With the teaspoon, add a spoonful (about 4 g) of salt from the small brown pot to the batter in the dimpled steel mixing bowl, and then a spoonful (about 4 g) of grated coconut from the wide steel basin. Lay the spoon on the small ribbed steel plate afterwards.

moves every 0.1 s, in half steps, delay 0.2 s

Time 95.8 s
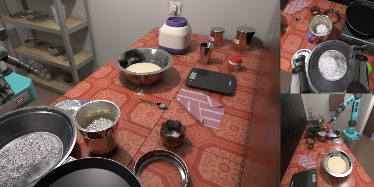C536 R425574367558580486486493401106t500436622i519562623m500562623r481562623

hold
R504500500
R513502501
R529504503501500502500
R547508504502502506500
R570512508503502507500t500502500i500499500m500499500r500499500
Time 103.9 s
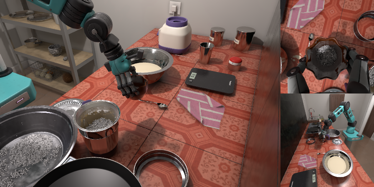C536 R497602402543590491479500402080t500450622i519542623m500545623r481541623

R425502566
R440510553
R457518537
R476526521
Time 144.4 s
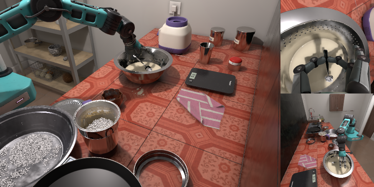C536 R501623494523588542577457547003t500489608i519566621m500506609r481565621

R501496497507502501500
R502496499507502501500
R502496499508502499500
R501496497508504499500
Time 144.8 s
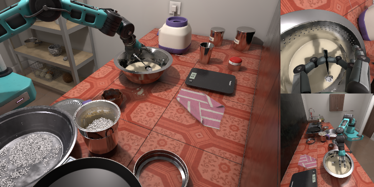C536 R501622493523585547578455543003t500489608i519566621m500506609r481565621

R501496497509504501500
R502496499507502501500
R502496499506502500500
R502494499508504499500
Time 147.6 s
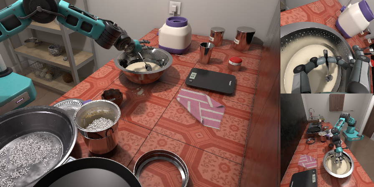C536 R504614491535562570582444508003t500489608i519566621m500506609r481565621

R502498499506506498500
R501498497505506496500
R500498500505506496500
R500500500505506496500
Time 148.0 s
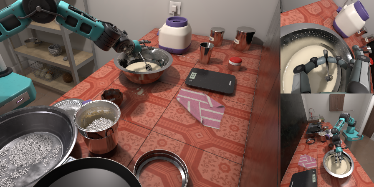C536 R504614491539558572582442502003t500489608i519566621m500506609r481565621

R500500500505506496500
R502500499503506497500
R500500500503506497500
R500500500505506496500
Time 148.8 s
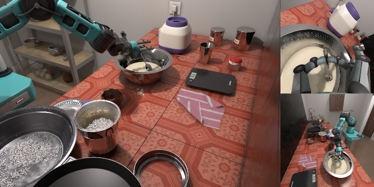C536 R505614491548551571578438491003t500489608i519566621m500506609r481565621

R503496501510512492500
R502496499511516491500
R502496499514520488500
R502496499514520486500
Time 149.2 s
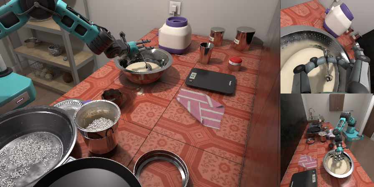C536 R505613491556544570573435482003t500489608i519566621m500506609r481565621

R500498500511518485500
R500498500508516488500
R500498500505510491500
R500498500504506494500
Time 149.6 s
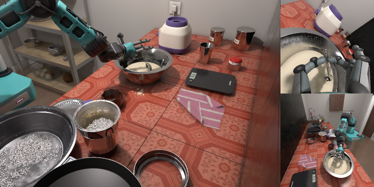C536 R505612490569532565563430467003t500489608i519566621m500506609r481565621

hold
hold
hold
hold
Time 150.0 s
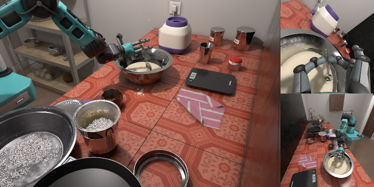C536 R506612490573528563559429463003t500489608i519566621m500506609r481565621

hold
hold
hold
hold
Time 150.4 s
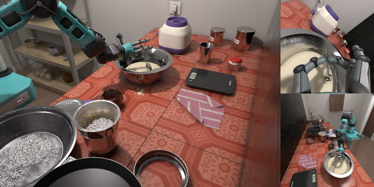C536 R506612490573528563559429463003t500489608i519566621m500506609r481565621

hold
hold
hold
hold
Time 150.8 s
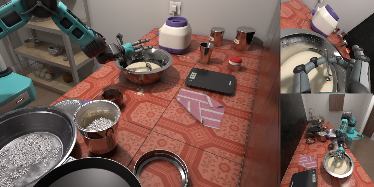C536 R506612490573528563559429463003t500489608i519566621m500506609r481565621

hold
hold
hold
hold
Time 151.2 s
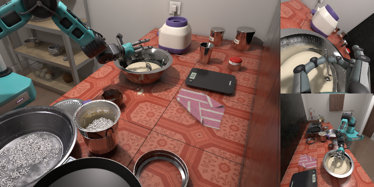C536 R506612490573528563559429463003t500489608i519566621m500506609r481565621

hold
hold
hold
hold
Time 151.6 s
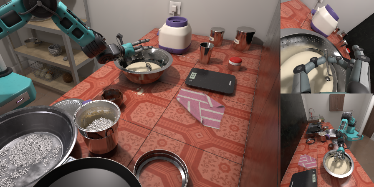C536 R506612490573528563559429463003t500489608i519566621m500506609r481565621

hold
hold
hold
hold
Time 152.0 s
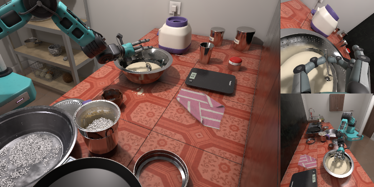C536 R506612490573528563559429463003t500489608i519566621m500506609r481565621

hold
hold
hold
hold
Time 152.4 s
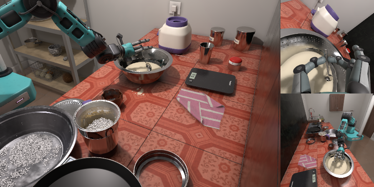C536 R506612490573528563559429463003t500489608i519566621m500506609r481565621

hold
hold
hold
hold
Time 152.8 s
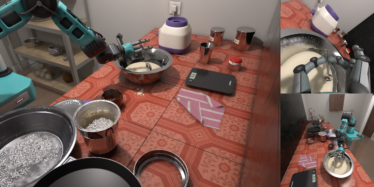C536 R506612490573528563559429463003t500489608i519566621m500506609r481565621

hold
R500494500501500502500
R501486497500502504500
R502472495502504510500
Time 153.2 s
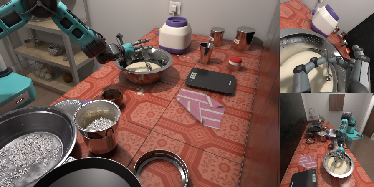C536 R506612490573528563559429463003t500489608i519566621m500506609r481565621

R501458493502506514500
R500444489501508519500
R498436486503508523500
R496436474504508526500
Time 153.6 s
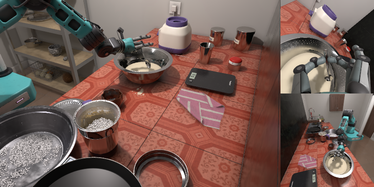C536 R506605489572533560564434460003t500489608i519566621m500506609r481565621

R489442459504510531500
R479452439505510533500
R470460424506510534500
R464474413506508536500
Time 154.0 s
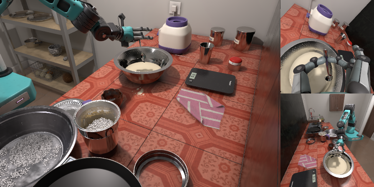C536 R504592482568546557573450453003t500489608i519566621m500506609r481565621

R459486407506506536500
R458502403506506534500
R459510407506506530500
R461522412504506526500
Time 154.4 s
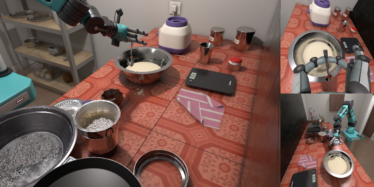C536 R496587463558559556580472446003t500489608i519566621m500506609r481565621

R463532420503504523500
R469542435503502518500
R475546450504502514500
R484542466501500508500
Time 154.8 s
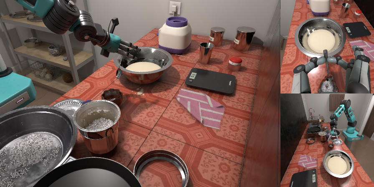C536 R487593445548567556581489442003t500489608i519566621m500506609r481565621

R489534479500500504500
R492526486499500503500
R497514493
R499506498
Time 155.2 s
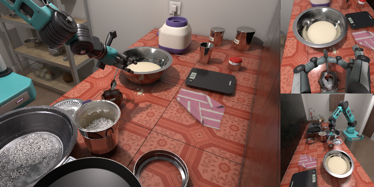C536 R484601438545570556581495442003t500489608i519566621m500506609r481565621

R500502500
hold
hold
hold
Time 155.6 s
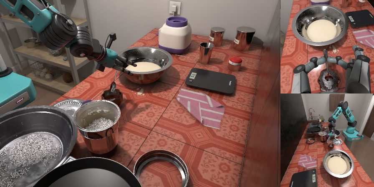C536 R484603437545570556581495442003t500489608i519566621m500506609r481565621

hold
R500506500502500499500
R499514498504500498500
R499526498507500495500
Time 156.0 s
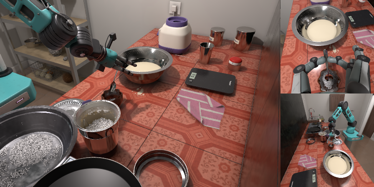C536 R484603438545570556581495442003t500489608i519566621m500506609r481565621

R499532498510500494500
R499534498512500493500
R498530496512500493500
R498526496511500491500
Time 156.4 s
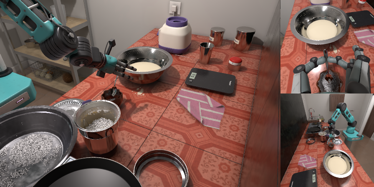C536 R483608437547565560581495442003t500489608i519566621m500506609r481565621

R498522494510500492500
R497518497508500494500
R497518497
R499516498497500503500
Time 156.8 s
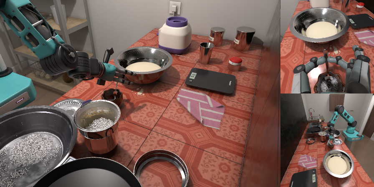C536 R483614437550557565581495441003t500489608i519566621m500506609r481565621

R500514500490500506500
R501510502486500508500
R502512499483502511500
R501512502482502514500
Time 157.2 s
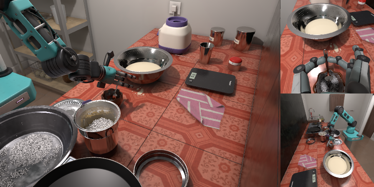C536 R483617436549560563581495442003t500489608i519566621m500506609r481565621

R502510504481500512500
R502512504481500512500
R503512501481500512500
R501512502481500512500
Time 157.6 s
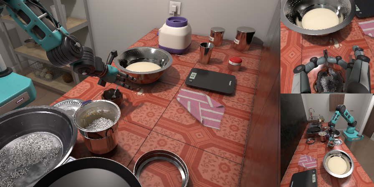C536 R483620437543572554581495442003t500489608i519566621m500506609r481565621

R501510502481500512500
R503508501481500512500
R502508504481500512500
R502506506481500512500
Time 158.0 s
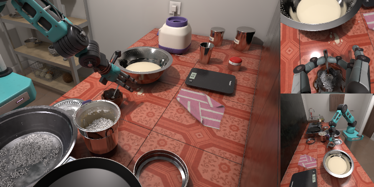C536 R483622437536583543582494443003t500489608i519566621m500506609r481565621

R503504507479500513500
R505504507479500513500
R505504507482500514500
R506506508480500515500
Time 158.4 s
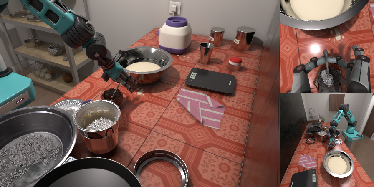C536 R484623438528591531582494444003t500489608i519566621m500506609r481565621

R506506510478500514500
R506504510476500514500
R508504508476500516500
R508506510476500516500
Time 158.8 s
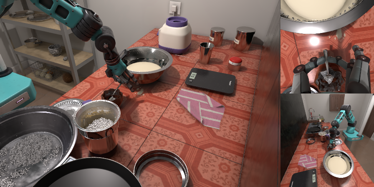C536 R485625439518597516583494445003t500489608i519566621m500506609r481565621

R506506510476500516500
R506502510474500515500
R506500508474500515500
R506494508476500516500
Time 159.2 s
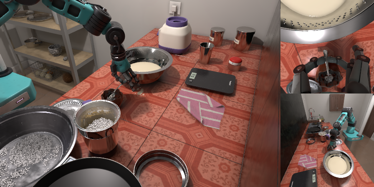C536 R486626440506600499584494446003t500489608i519566621m500506609r481565621

R505490507478500516500
R502488506483500511500
R501490502490500506500
R500494500494500502500
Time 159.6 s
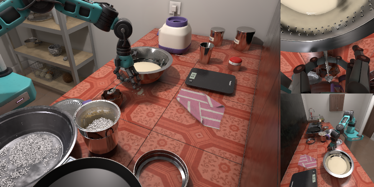C536 R487624442495598482584495447003t500489608i519566621m500506609r481565621

hold
hold
hold
hold
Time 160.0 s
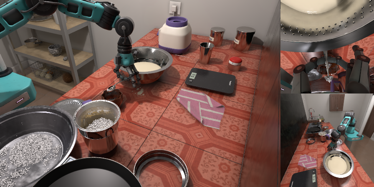C536 R487623442493598479584494447003t500489608i519566621m500506609r481565621

R504498498503504497500
R509496496508510494500
R514492492515516489500
R515490489520522485500
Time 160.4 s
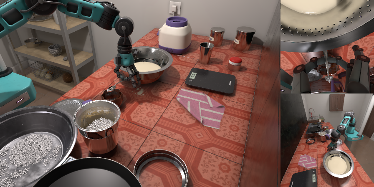C536 R487623442494598481583494445003t500489608i519566621m500506609r481565621

R516488487523524482500
R515488485522526480500
R515488483519526479500
R512488482519526479500
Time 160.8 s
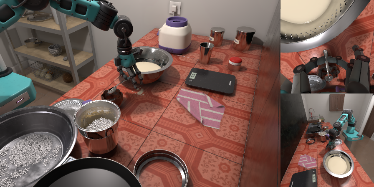C536 R491621440504600495573494431003t500489608i519566621m500506609r481565621

R509490481519526477500
R507490480516526476500
R504490479516526476500
R502492478516524476500
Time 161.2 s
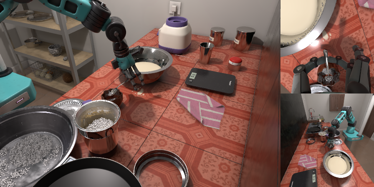C536 R493618436520598506557494418003t500489608i519566621m500506609r481565621

R500492478513524475500
R498492479513524473500
R496494480510524472500
R494496481509522470500
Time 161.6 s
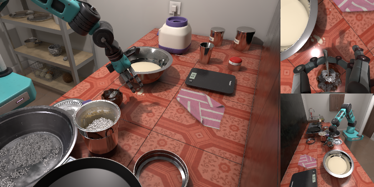C536 R494617432540591511539494408003t500489608i519566621m500506609r481565621

R491496484509520468500
R489498485509518468500
R489498489509514468500
R490496491509510468500
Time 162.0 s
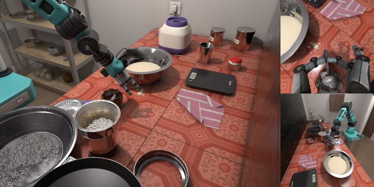C536 R493615428560579509523494403003t500489608i519566621m500506609r481565621

R489496494507504469500
R488496496505502470500
R490502498503502477500
R493508499502500488500
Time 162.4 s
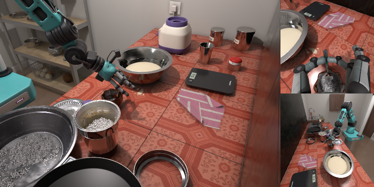C536 R491614426577563509516495401003t500489608i519566621m500506609r481565621

R497512499500500500500
R500512500499500509500
R501512502498500516500
R503512501495500519500
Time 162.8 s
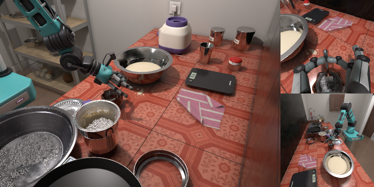C536 R489616426581558510515495401003t500489608i519566621m500506609r481565621

R503512501496500521500
R503512501496500521500
R503510501496498521500
R503512501496498521500
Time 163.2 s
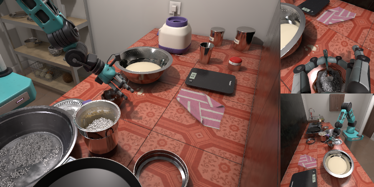C536 R490619426572569508516495401003t500489608i519566621m500506609r481565621

R502512499496500521500
R502512499494500522500
R503510501496500521500
R503508501497500523500
